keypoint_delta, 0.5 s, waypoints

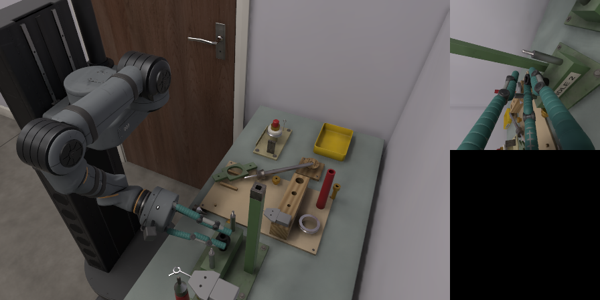R -2 702 446, 93 26 -27, -37 47 -80, 29. Base. Camera 805, 0 68 73, 100 0 0

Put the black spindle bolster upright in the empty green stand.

R499526500497506493504497508 B500500500
